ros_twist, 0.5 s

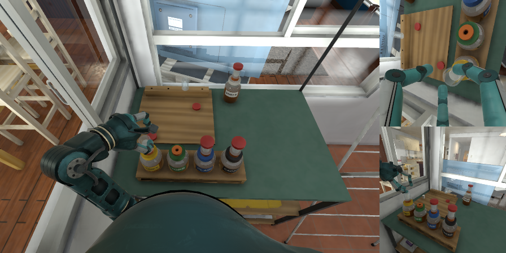R 420 87 254, 44 -33 -83, -66 51 -55, 40, tips 0 -28 152, 25 14 152, -25 14 152. Base. Head -8 55. Camera 101 -10 729, 57 -8 -82, -14 -99 0

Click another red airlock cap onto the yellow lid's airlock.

twist: {linear: {x: 0.026, y: -0.009, z: 0.121}, angular: {x: 0.00, y: 0.02, z: -0.03}}
gripper: {position: 0.060}
thumb: {thumb_x: 0.000, thumb_y: -0.018, thumb_z: 0.001}
index: {index_x: 0.017, index_y: 0.010, index_z: 0.000}
middle: {middle_x: -0.017, middle_y: 0.011, middle_z: 0.000}
cmd_vel: {linear: {x: 0.000, y: 0.000}, angular: {z: 0.000}}
head: {pan: 0.00, tilt: 0.00}
